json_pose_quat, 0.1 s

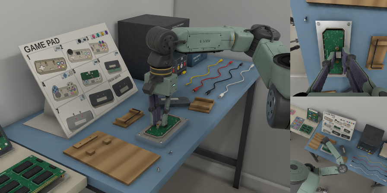R 589 -5 41, 0 0 -100, 100 4 0, 19. Base. Camera 152 703 487, 52 -75 -41, -82 -57 0
{"arm": {"position": [0.589, -0.005, 0.041], "rotation": [0.001, -0.692, -0.722, 0.002], "gripper": 0.019}, "base": [0.000, 0.000, 0.000]}

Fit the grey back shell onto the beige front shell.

{"arm": {"position": [0.589, -0.005, 0.047], "gripper": 0.028}}
